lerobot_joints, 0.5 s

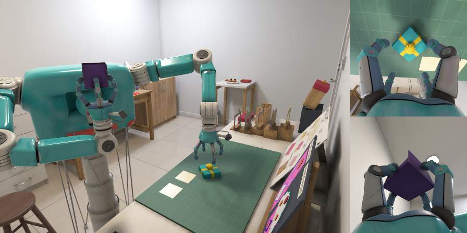R joints 69 17 -80 94 -112 -97 82, 362 1 482, 0 0 100, -99 15 0, 60, tips 0 -37 123, 40 0 123, 0 37 124, -39 0 124. L joints 84 81 -113 108 -88 52 22, 399 423 97, 0 1 -100, 95 -30 0, 100, tips 0 57 124, 56 0 123, 0 -56 123, -56 0 123. Torso joints 482. Camera 1042 -125 579, -81 48 -33, 52 85 -4
{"right_j1.pos": 68.6, "right_j2.pos": 17.4, "right_j3.pos": -80.4, "right_j4.pos": 93.7, "right_j5.pos": -111.7, "right_j6.pos": -96.8, "right_j7.pos": 81.7, "right_grip.pos": 48, "right_thumb_x.pos": 0.0, "right_thumb_y.pos": -36.8, "right_thumb_z.pos": 123.3, "right_index_x.pos": 39.7, "right_index_y.pos": 0.0, "right_index_z.pos": 122.8, "right_middle_x.pos": 0.0, "right_middle_y.pos": 36.7, "right_middle_z.pos": 123.9, "right_ring_x.pos": -39.3, "right_ring_y.pos": 0.0, "right_ring_z.pos": 123.8, "left_j1.pos": 84.4, "left_j2.pos": 81.2, "left_j3.pos": -113.2, "left_j4.pos": 107.5, "left_j5.pos": -88.1, "left_j6.pos": 51.6, "left_j7.pos": 22.0, "left_grip.pos": 79, "left_thumb_x.pos": 0.0, "left_thumb_y.pos": 56.5, "left_thumb_z.pos": 123.6, "left_index_x.pos": 56.3, "left_index_y.pos": 0.0, "left_index_z.pos": 123.1, "left_middle_x.pos": 0.0, "left_middle_y.pos": -56.4, "left_middle_z.pos": 123.0, "left_ring_x.pos": -56.5, "left_ring_y.pos": 0.0, "left_ring_z.pos": 123.1, "t1.pos": 482.4}

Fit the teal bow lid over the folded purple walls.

{"right_j1.pos": 68.7, "right_j2.pos": 17.4, "right_j3.pos": -80.4, "right_j4.pos": 93.7, "right_j5.pos": -111.7, "right_j6.pos": -96.8, "right_j7.pos": 81.7, "right_grip.pos": 47, "right_thumb_x.pos": 0.0, "right_thumb_y.pos": -37.2, "right_thumb_z.pos": 122.9, "right_index_x.pos": 36.4, "right_index_y.pos": 0.0, "right_index_z.pos": 122.0, "right_middle_x.pos": 0.0, "right_middle_y.pos": 36.0, "right_middle_z.pos": 123.6, "right_ring_x.pos": -36.4, "right_ring_y.pos": 0.0, "right_ring_z.pos": 123.5, "left_j1.pos": 83.6, "left_j2.pos": 79.9, "left_j3.pos": -114.2, "left_j4.pos": 106.5, "left_j5.pos": -88.6, "left_j6.pos": 49.9, "left_j7.pos": 22.8, "left_grip.pos": 79, "left_thumb_x.pos": 0.0, "left_thumb_y.pos": 56.7, "left_thumb_z.pos": 123.6, "left_index_x.pos": 56.8, "left_index_y.pos": 0.0, "left_index_z.pos": 123.2, "left_middle_x.pos": 0.0, "left_middle_y.pos": -56.5, "left_middle_z.pos": 123.3, "left_ring_x.pos": -56.7, "left_ring_y.pos": 0.0, "left_ring_z.pos": 123.6, "t1.pos": 482.0}
